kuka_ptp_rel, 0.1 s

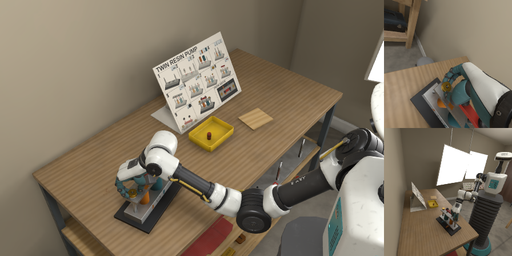R joints 37 -4 86 1 -85 -6, 609 -189 140, 0 1 -100, 99 14 0, 19, tips 8 30 123, 26 63 124, 6 65 125, -10 40 59, -21 40 54. Torso joints 383. Base. Camera 255 481 1061, 18 -73 -66, -97 -24 0

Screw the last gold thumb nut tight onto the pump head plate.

PTP_REL {A1 -0.18, A2 -0.66, A3 -0.19, A4 -2.27, A5 0.44, A6 2.66}
GRIP(6.1)
SET_thumb({thumb_x 0.6, thumb_y -7.7, thumb_z 3.9})
SET_index({index_x 0.7, index_y 4.0, index_z 1.5})
SET_middle({middle_x 0.1, middle_y 3.8, middle_z 1.9})
SET_ring({ring_x 0.1, ring_y 0.3, ring_z -1.9})
SET_little({little_x -0.4, little_y 0.5, little_z -1.2})
